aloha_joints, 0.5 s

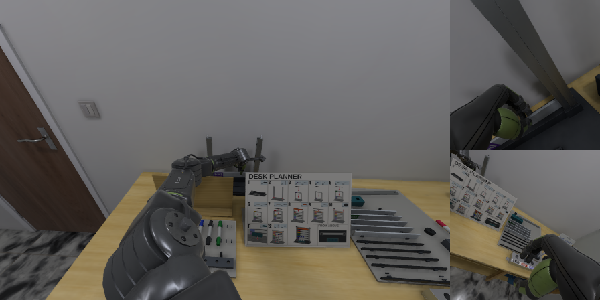R joints 87 45 -51 97 89 -90 5, 502 -175 425, 0 0 -100, 70 71 0, 36, tips 15 21 124, 24 72 125, 6 73 125, -10 40 66, -22 39 60. L joints 43 64 -50 57 38 -53 65, 500 674 80, 4 6 -100, -49 -87 -8, 0, tips 15 -40 123, 23 -53 125, 6 -54 124, -10 -43 56, -22 -42 51. Torso joints 466. Base. Head 61 31. Camera 67 80 678, 41 75 -52, 87 -48 0
[0.745, 1.115, -0.867, 0.992, 0.662, -0.921, 1.142, 0.00, 0.015, -0.040, 0.123, 0.023, -0.053, 0.125, 0.006, -0.054, 0.124, -0.010, -0.043, 0.056, -0.022, -0.042, 0.051, 1.522, 0.788, -0.895, 1.690, 1.547, -1.564, 0.090, 0.38, 0.015, 0.021, 0.124, 0.024, 0.072, 0.125, 0.006, 0.073, 0.125, -0.010, 0.040, 0.066, -0.022, 0.039, 0.060, 0.466, 0.000, 0.000, 0.000, 1.065, 0.549]

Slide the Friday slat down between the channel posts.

[0.744, 1.115, -0.868, 0.993, 0.661, -0.921, 1.143, 0.09, 0.014, -0.035, 0.124, 0.023, -0.057, 0.125, 0.006, -0.058, 0.125, -0.010, -0.044, 0.056, -0.021, -0.042, 0.051, 1.522, 0.789, -0.895, 1.691, 1.548, -1.564, 0.090, 0.37, 0.015, 0.022, 0.124, 0.024, 0.073, 0.125, 0.006, 0.072, 0.125, -0.010, 0.040, 0.066, -0.021, 0.039, 0.060, 0.466, 0.000, 0.000, 0.000, 1.063, 0.550]
